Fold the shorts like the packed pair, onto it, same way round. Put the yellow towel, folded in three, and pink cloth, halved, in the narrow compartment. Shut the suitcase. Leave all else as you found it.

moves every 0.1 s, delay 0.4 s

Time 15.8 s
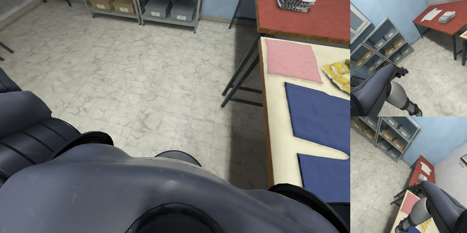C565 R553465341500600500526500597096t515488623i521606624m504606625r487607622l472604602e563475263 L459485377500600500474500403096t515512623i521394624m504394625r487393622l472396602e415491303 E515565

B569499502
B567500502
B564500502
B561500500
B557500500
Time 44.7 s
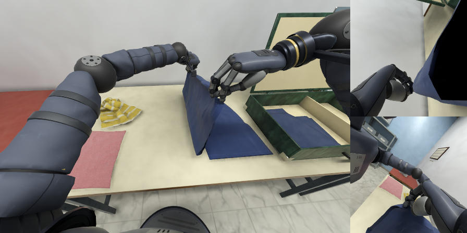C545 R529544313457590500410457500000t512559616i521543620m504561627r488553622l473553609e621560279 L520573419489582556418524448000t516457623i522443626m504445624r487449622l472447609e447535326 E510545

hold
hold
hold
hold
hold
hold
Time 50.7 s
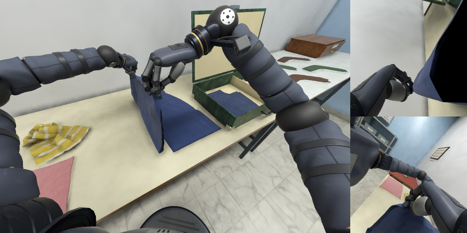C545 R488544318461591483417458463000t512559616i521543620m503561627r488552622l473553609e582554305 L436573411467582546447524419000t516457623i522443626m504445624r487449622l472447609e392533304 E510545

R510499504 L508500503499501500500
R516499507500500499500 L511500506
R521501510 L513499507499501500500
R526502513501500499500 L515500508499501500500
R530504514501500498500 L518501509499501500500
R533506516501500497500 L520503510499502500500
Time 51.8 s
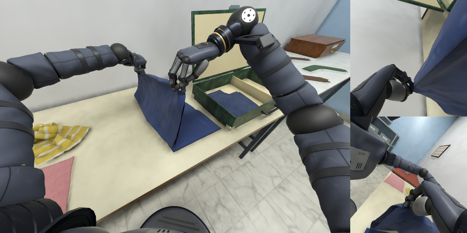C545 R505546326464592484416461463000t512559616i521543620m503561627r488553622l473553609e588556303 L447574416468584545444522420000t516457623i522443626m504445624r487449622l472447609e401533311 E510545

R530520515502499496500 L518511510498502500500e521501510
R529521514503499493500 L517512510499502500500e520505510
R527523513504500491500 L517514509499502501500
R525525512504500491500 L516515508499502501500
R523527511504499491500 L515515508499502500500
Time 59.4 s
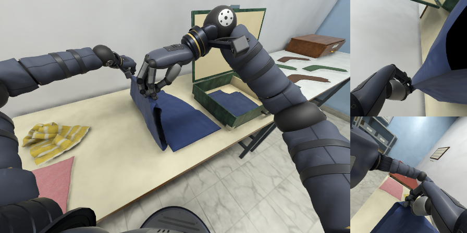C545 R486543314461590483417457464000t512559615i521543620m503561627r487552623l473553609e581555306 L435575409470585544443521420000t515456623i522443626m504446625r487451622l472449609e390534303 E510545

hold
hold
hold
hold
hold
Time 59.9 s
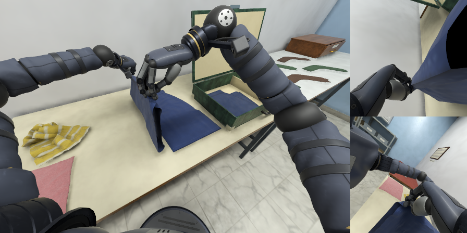C545 R486543314461590483417457464000t512559615i521543620m503561627r487552623l473553609e581555306 L435575409470585544443521420000t515456623i522443626m504446625r487451622l472449609e390534303 E510545

hold
hold
hold
hold
hold
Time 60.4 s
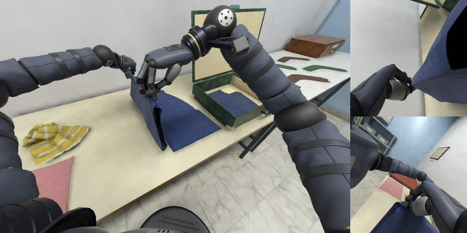C545 R486543314461590483417457464000t512559615i521543620m503561627r487552623l473553609e581555306 L435575409470585544443521420000t515456623i522443626m504446625r487451622l472449609e390534303 E510545

hold
hold
hold
hold
hold
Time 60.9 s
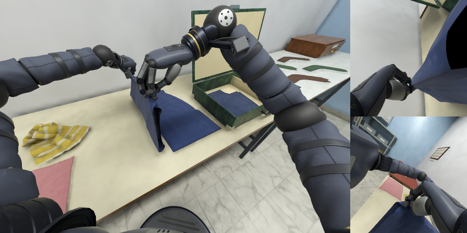C545 R486543314461590483417457464000t512559615i521543620m503561627r487552623l473553609e581555306 L435575409470585544443521420000t515456623i522443626m504446625r487451622l472449609e390534303 E510545

hold
hold
hold
hold
hold
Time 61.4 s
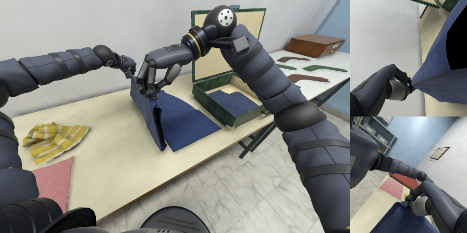C545 R486543314461590483417457464000t512559615i521543620m503561627r487552623l473553609e581555306 L435575409470585544443521420000t515456623i522443626m504446625r487451622l472449609e390534303 E510545

hold
hold
hold
R502503500 L501500501
R504505500 L502500502
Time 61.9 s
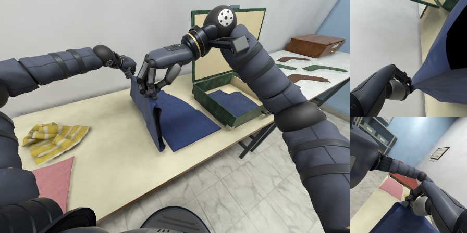C545 R486543314461590483417457464000t512559615i521543620m503561627r487552623l473553609e581555306 L435575409470585544443521420000t515456623i522443626m504446625r487451622l472449609e390534303 E510545

R505506501 L503500502
R506506501 L503500502
R506507502 L503500502
R507506503 L504501502
R509506504 L505501503
R510506504 L506501503499500500500
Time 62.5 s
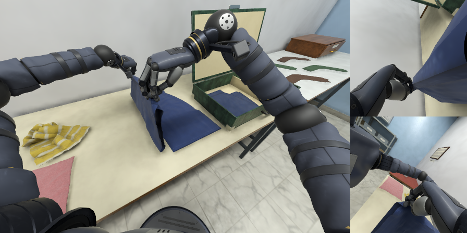C545 R487545315461590483417457464000t512559615i521543620m503561627r487552623l473553609e582557305 L436575410470585544443521420000t515456623i522443626m504446625r487451622l472449609e391534304 E510545

R511506505 L507502504
R512506506 L508504504500501501500
R513506507 L508504504500501501500
R513506507 L508504504
R513507507501500499500 L509504504499501500500
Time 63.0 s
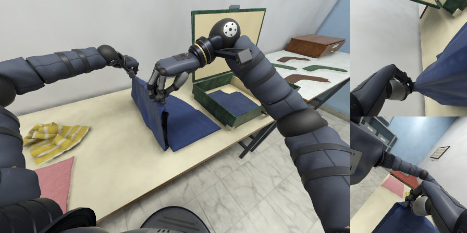C545 R491549317461590483417457464000t512559615i521543620m503561627r487552623l473553609e585560304 L438575412470585543443520420000t515456623i522443626m504446625r487451622l472449609e393534306 E510545

R514507507501500498500 L509505505
R514507507501500498500 L509505505
R515508507501500498500 L510506505500501501500
R516509507501500497500e509498496 L511507506
R516509508501500497500 L511508506499501500500
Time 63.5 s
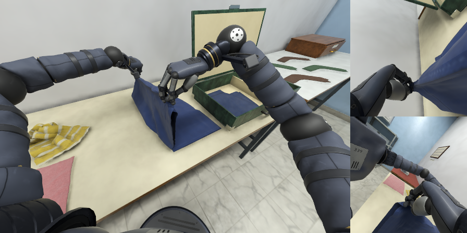C545 R498553320461591483417458464000t512559615i521543620m503561627r487552623l473553609e588562302 L442578414469585543442519421000t515456623i522443626m504446625r487451622l472449609e397535309 E510545

R517511509502500497500 L512509506499501500500
R518514510502499496500 L513510507499501500500
R519516510502499496500 L514512507499502500500
R519518510502499496500 L514513508
R520519510502499496500 L515513508500502500500
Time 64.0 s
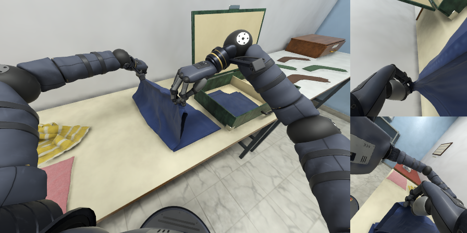C545 R506558325466593484415462463000t512559615i521543620m503561627r487552623l473553609e592563301 L448582417470585542440517422000t515456623i522443626m504446625r487451622l472449609e402536313 E510545

R520520510502500495500 L515514508499502500500
R520520510502500495500 L514514507e516504508
R520521511502499495500 L514514507500502500500
R519522511503499494500 L513514507500502501500
R519523510503499494500 L512516507
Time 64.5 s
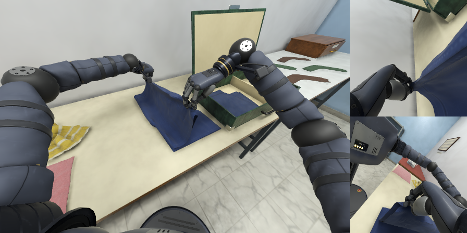C545 R517567331473595488413470460000t512560615i521543620m503561627r487552623l473553609e596565298 L456588421471586542438516423000t515456623i522443626m504446625r487451622l472449609e409539318 E510545

R519523510503499494500e506501496 L512515506499501500500
R519524509503499494500e506501496 L512514506499502500500
R518524509503500494500e505503496 L511513506
R518525509503500493500e504502497 L510513505500501500500
R518526510504499492500 L510512505499501500500
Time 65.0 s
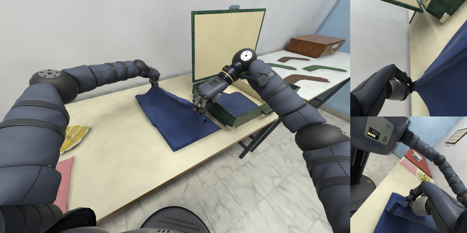C545 R528579337482598492411480458000t512560615i521543620m503561627r487552623l473553609e599567296 L463597425471586541436515425000t515456623i522443626m504446625r487451622l472449609e418543322 E510545

R517525510504499492500 L509512505499501500500
R516525508504499492500 L509511504499501500500
R515523507504499493500 L507510504499501500500
R512521506503500494500 L507508503
R511519506502500495500 L506507503500501500500
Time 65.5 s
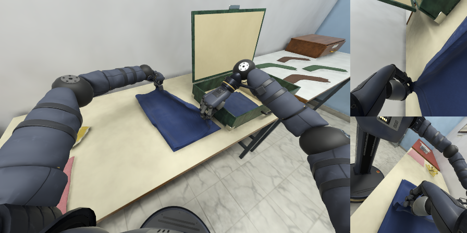C545 R539593343495600497410494456000t512560615i521543620m503561627r487552623l473553609e601568295 L469604429472587540434513426000t516456623i522443626m504446625r487451622l472449609e426548325 E510545

R509517505502500496500 L505506503500501501500
R508516504502500497500 L504505503499501501500
R508515504502500497500 L504505502
R506513503502500497500 L503504501
R503507501
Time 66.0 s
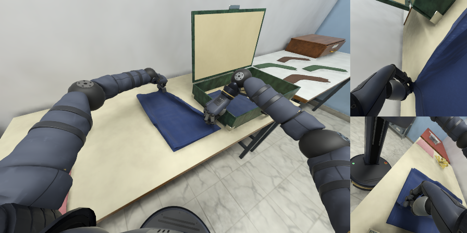C545 R546605347506600503411507455000t512560615i521543620m503561627r487552623l473553609e602571294 L473609430473588540433512427000t516456623i522443626m504446625r487451622l472449609e432553326 E510545

R501502500
hold
hold
hold
hold
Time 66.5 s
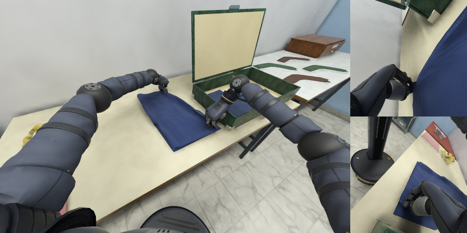C545 R550613349512599506412514455000t512560615i521543620m503561627r487553623l473553609e602573293 L475612432472588539432511427000t516456623i522443626m504446625r487451622l472449609e436555327 E510545

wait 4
R502500501 L502500502
R503501501 L505501503
R503501501 L506502502
R503501501 L504501502
R502500501 L504500502
R502500501t507516489 L503500502
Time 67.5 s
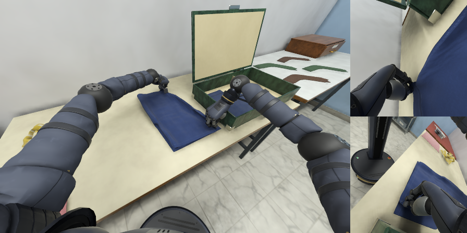C545 R551613349512599506412514455000t512560615i521543620m503561627r487553623l473553609e602573293 L475612432472588539432511427000t516456623i522443626m504446625r487451622l472449609e436556327 E510545

Rt506508496i499497499m501486494r500500499l500502500 L503500502t501489495i499511496m500502499r500498500l500498500
Rt504489505i500506503m501493497r500504499l500506500 Lt500499499i499504498m500499500r500494500l500494500
Rt503475509i501516505m501499498r500508499l500509500 L502500501t499510501i499497499m500493501r501492500l500491500
R499499499t503474509m501498498r500506499 L501499501t500508501i499499499m500495501r500492500l500494500
R499498499t504466508i501522504m501503497r500508500l500508500 L502499501t500514501i500492500m500490501r500491500l500492500
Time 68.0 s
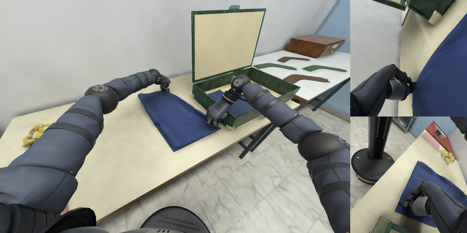C545 R552614350512599506412514455000t512560615i521543620m503561627r487553623l473553609e602573293 L477612433472588539432511427000t516456623i522443626m504446625r487451622l472449609e440557327 E510545

R500497500t506475505i500517503m501501498r500503500l500503500 Lt500505500i500496500m500497500r500495500
R500497500t501489501i498515501m500507499r500507500l500507500 L501499500t500508500i500492500m500493500r500491500l500491500
R499497500t499500500i499503500m500504501r500504500l500504500 Lt500502500i500497500m500498500r500496500l501495500
R499497499t499499499i500502499m500508501r500507500l500508500 L501498500t500507500i500493500m500493500r500492500l501492500
R499495499t499499499m500504500l500505500 L501497500t500503500i500497500m500497500r500497500l500497500
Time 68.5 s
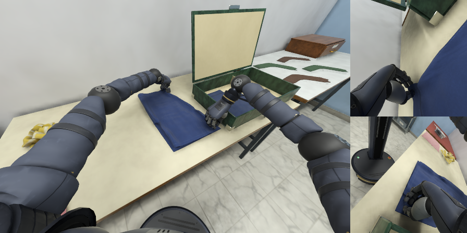C545 R552613350512599506412514455017t515530625i522563625m504561625r487562622l473564609e602572293 L479612434472588539432511427015t515468625i521439625m504438626r488439621l472438609e442558327 E510545

R498490499500501500500t500496500i500503500m500506500r500506500l500506500 L500492499t500506500i500494500m500494500r500494500l500494500
R497484499500503500500t500497500 L499487499t500503500i500498500m500497500r500497500l500497500
R496476499499503501500t500496500i500504500m500505500r500504500l500504500e502486502 L499480498t500505500i500495500m500495500r500495500l500495500
R496471499499503501500t500497500r500503500e501484503 L499476496i500497500m500497500r500497500
R495472499500503501500t500496500i500504500m500504500r500504500l500504500 L499476495t500505500i500495500m500495500r500495500l500495500
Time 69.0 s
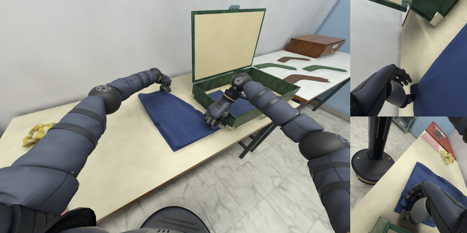C545 R552611350512599506411514456031t515524624i521570625m504569625r487570622l473572609e602572293 L479611434472588539432511427029t515475624i521431625m504431626r488431622l472429609e443557327 E510545

R494477498500504501500t500496500i500503500 L498480495i500497500m500497500r500497500l500497500
R494483499500509501500t500496500i500503500m500503500r500503500l500503500 L498485495498498499500t500504500i500496500m500496500r500496500l500496500e495486499
R493489499500515501500t500496500i500503500m500503500r500503500l500503500 L498488494497495497500t500503500
R493492499500518501500 L497489492497494496500t500503500i500497500m500497500r500497500l500497500
R493492499501518501500t500497500i500503500m500503500r500503500l500503500 L495490491497494496500t500503500i500497500m500497500r500497500l500497500
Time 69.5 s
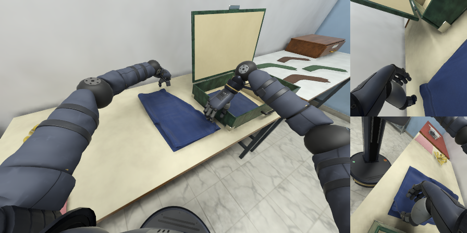C545 R549598349511599505409512461043t515518624i521576625m504576625r487576622l473578609e602566294 L478600432472588539432511427042t515481624i521425626m504424626r488424622l472422609e438551327 E510545

R491492499501517501500 L493491489497494496500
R490492499501517502500t500497500i500503500m500503500r500503500l500503500 L492491487496494496500t500503500i500497500m500498500r500497500l500498500
R490492499501517502500 L492491485496495496500i500498500
R490493499501518501500t500497500i500503500m500502500r500503500l500502500 L492491483497495496500t501503500i500497500m500497500r500497500l500498500
R489493500500518501500 L490492482497494496500
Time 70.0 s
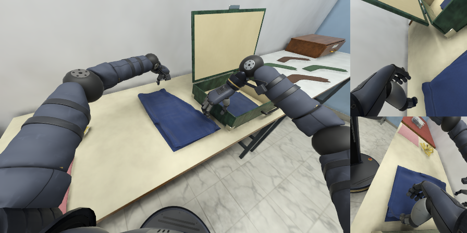C545 R545592349511599503402511485051t515514624i521579625m504580625r487580622l473582609e605565292 L477594429474591533439511422050t515486624i521420626m504420626r488420622l472418609e434544326 E510545

R488493500500517501500t500498500i500502500m500503500r500503500l500502500e504493498 L489492480497494496500t500503500i500498500m500497500r500498500l500497500
R487494500501517501500m500502500 L488492478496494496500t500502500
R487494500501518502500t501498500i500502500m500503500r500502500l500502500 L487493477496494496500t500503500i500498500m500498500r500497500l501499500e477488489
R486494500501518502500i500502500 L486493476497494496500i500498500r500498500l501499500
R486495500501517501500t500497500i500503500m500503500r501502500l500502500 L486493474497494496500t500503500i500497500m500497500r500497500
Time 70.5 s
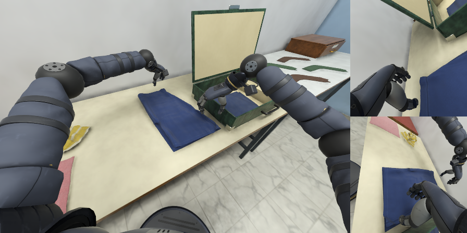C545 R539588348509600500403508522058t515510624i521584625m504583625r487584622l473586609e608564290 L472589419479595524450511414058t515489624i521416626m504416626r487416622l472414609e423539323 E510545

R485496500501517501500 L484494472496494496500l500499500
R484496500500518501500t500497500i500503500m500502500r500503500l500502499 L483494470496494496500t500503500i500497500m500497500r500497500l500498499
R483496500500518502500 L483495468496495496500t500502500l500497499e473495482
R482496500501517502500t500497500i500503500m500503500r500503500l500503499 L482495468496495496500t500503500i500497500m500498500r500498500l500497499e473495480
R482497501501517501500m500502500 L481496466496494496500t500502500e473498479
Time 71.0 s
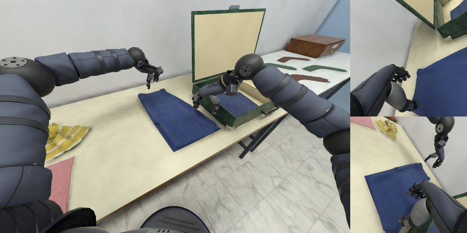C545 R532585348506600500415505553065t515507625i521587625m504587625r488587622l472590609e609561290 L465586405484597517461509409065t515493624i521413626m504413626r487413622l473411609e410533317 E510545

R482497501501518501500t500497500i500502500m500503500r500503500l499505498 L481496465497494496500t500503500i500498500m500497500r500498500l500498499e472501477
R481497501501518501500r500502500 L479497463497494496500t500502500r500498500e472503475
R480498501501518501500t500497500i500502500m500503500r500502500l500503499 L478497462496494496500t500503500i500498500m500497500r500497500l500498499
R480498500500517501500 L478498460496494496500t500502500l500498500
R479498501500517501500t500497500i500503500m500502500r500503500l499505498 L478499459496494496500t500502500i500497500m500498500r500497500l500498499
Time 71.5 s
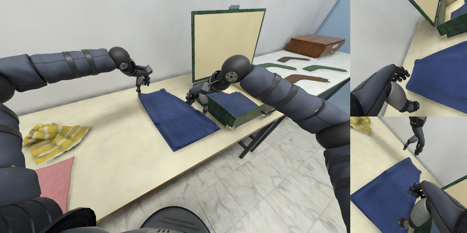C545 R523583349503600499435503576071t515504625i521590625m504590625r488590622l473591609e604558294 L456583389489599510470506405071t515496624i521410626m504410626r487410622l473408608e394531306 E510545

R478499501501518501500r500502500 L477498458496495496500
R479500501501517501500t500499500m500501500 L477499460496495497500t500501500
R487499500501510501500 L485500475l500499500
L496500492
L502499500499500500500
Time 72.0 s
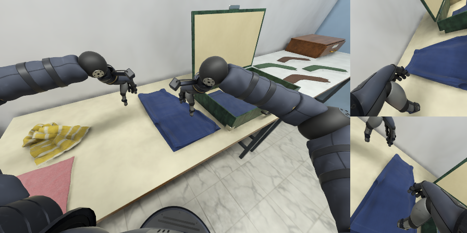C545 R512582349501600499463501593078t515500625i521593625m504593625r488593622l473594607e594555300 L445582367497600504482503402078t515500624i521407626m504407626r487406622l472405607e379536290 E510545

hold
hold
hold
L499500500
R500500500 L499500500
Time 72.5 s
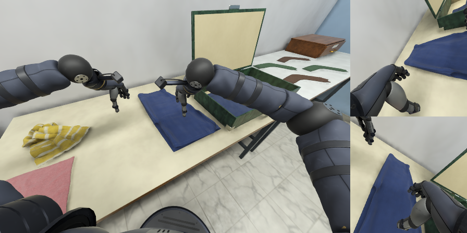C545 R506582349500600500479500598080t515499625i521594625m504594625r488595622l473594607e587554303 L439582355500600500487500401080t515501624i521406626m504406626r487405622l472404607e372540280 E510545

hold
hold
R500498499 L500498500e500495499
R500494499e500492500 L500493500e500490499
R500487500e500485500 L500486500e500485500
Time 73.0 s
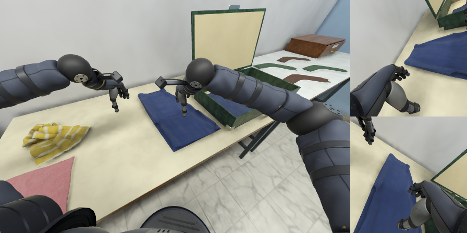C545 R506582349500600500478500598080t515499625i521594625m504594625r488595622l473594607e587554303 L439582356500600500487500401080t515501624i521406626m504406626r487405622l472404607e372541281 E510545

R500480500e500479500 L500480500e500480500
R500475499e499477500 L500475500e500479500
R501474500e499477500 L500474500e500479500
R500477500e499478500 L501477499e500479500
R500480500e499480500 L501480499e500480500
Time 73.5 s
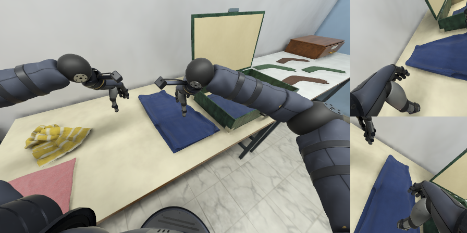C545 R506582349500600500478500598080t515499625i521594625m504594625r488595622l473594607e587555303 L439582356500600500487500401080t515501624i521406626m504406626r487405622l472404607e372541280 E510545

R500480500e500481500 L500481500e500481500
R500482500e500482500 L500482500e500481500
R500482500e500482500 L500482500e500481500
R500481500e500481500 L500481500e500481500
R500480500e500480500 L500481500e500481500
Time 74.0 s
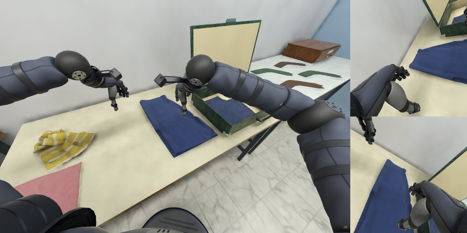C545 R506580349500600500478500598080t515499625i521594625m504594625r488595622l473594607e587554304 L439580356500600500487500401080t515501624i521406626m504406626r487405622l472404607e373540280 E510545

R500481499e500481500 L500481500e500481500
R500482499e500482500 L500482500e500482500
R501486500e500484500 L501486499e500483500
R501492500e501489500 L501492499e499487500
R500498500
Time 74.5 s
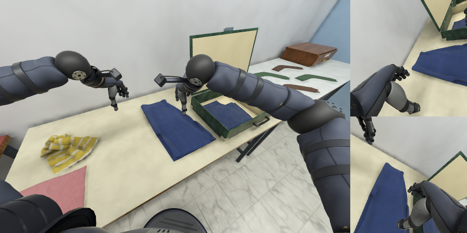C545 R506580349500600500478500598080t515499625i521594625m504594625r488595622l473594607e587554304 L439580356500600500487500401080t515501624i521406626m504406626r487405622l472404607e373540280 E510545

hold
hold
hold
L500499500
B500500497
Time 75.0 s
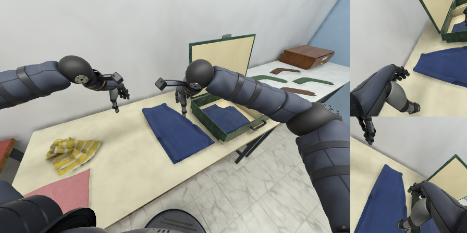C545 R506583349500600500478500598080t515499625i521594625m504594625r488595622l473594607e587554304 L439583356500600500487500401080t515501624i521406626m504406626r487405622l472404607e372540281 E510545

B500500490
B500500480
R502500500 B500500470
B500500460
L502499500 B500500452
B500500445
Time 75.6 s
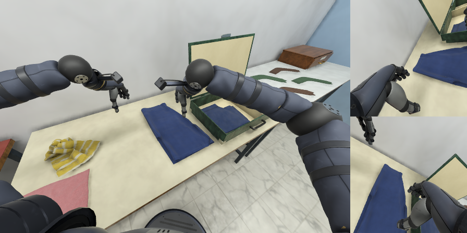C545 R506582349500600500478500598080t515499625i521594625m504594625r488595622l473594607e588554304 L439582356500600500487500401080t515501624i521406626m504406626r487405622l472404607e373540281 E510545

R501500500 L501500500 B500500438
L501500500 B500500432
B500500428
R501499499500501500500 B500500424
R501499499 L501499500 B500500421
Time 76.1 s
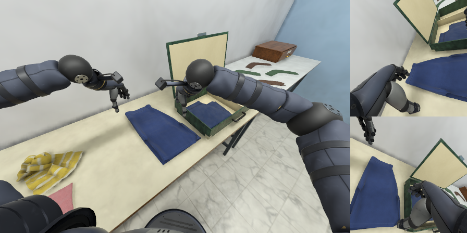C545 R506582349500600500478500598080t515499625i521594625m504594625r488595622l473594607e588554303 L439582356500600500487500401080t515501624i521406626m504406626r487405622l472404607e373540281 E510545

B500500420
B500500421
B500500422
B500500424
B500500428
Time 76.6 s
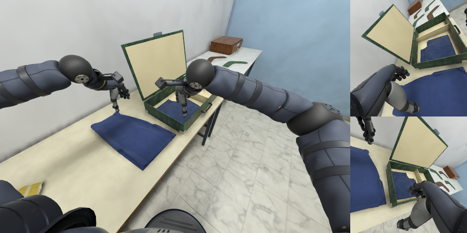C545 R507582349500600500479500598080t515499625i521594625m504594625r488595622l473594607e588554303 L439582356500600500487500401080t515501624i521406626m504406626r487405622l472404607e373540281 E510545

B500500433
B500500439
B500500446
L499500499 B500500454
R499500500 B500500462
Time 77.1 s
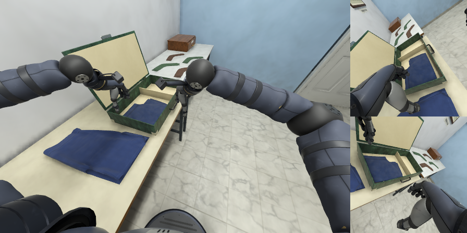C545 R507582349500600500479500598080t515499625i521594625m504594625r488595622l473594607e590554301 L439582356500600500487500401080t515501624i521406626m504406626r487405622l472404607e374540284 E510545

B500500472
B500500481
R498500499 L498500499 B500500491
R498500499500499500500 B503500498
B511500501
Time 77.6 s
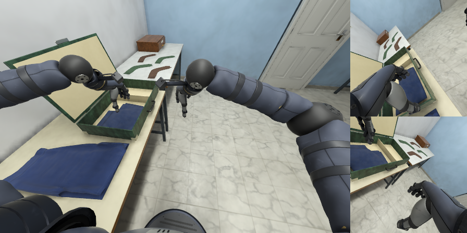C545 R507582349500600500479500598080t515499625i521594625m504594625r488595622l473594607e587554303 L439582356500600500487500401080t515501624i521406626m504406626r487405622l472404607e372540281 E510545

B522500501
B532500501
L501502505 B541500500
B549500500
B556500500
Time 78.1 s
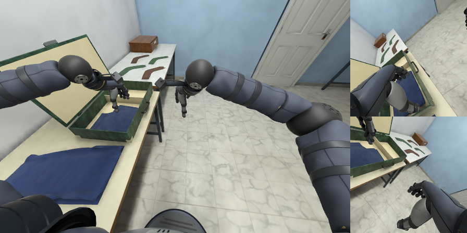C545 R506582349500600501478499598080t515499625i521594625m504594625r488595622l473594607e588555305 L439582356500600500487500401080t515501624i521406626m504406626r487405622l472404607e373540282 E510545

R500500501 B561500500
B564500500
B566500500
B567500500
B566500500
